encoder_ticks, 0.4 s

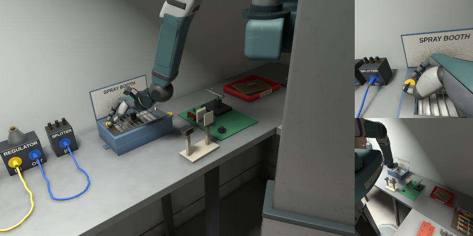R joints -85 90 73 -39 61, 77 676 92, -48 55 -68, 75 66 0, 14, tips 22 30 123, 16 73 125, 7 45 71. Torso joints 951. Camera -654 118 590, 80 34 -49, 35 -93 -7
1076,3068,2875,1599,2737,14,22,30,123,16,73,125,7,45,71,951

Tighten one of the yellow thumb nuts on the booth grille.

1075,3073,2871,1603,2732,30,14,16,124,15,76,125,7,44,74,950
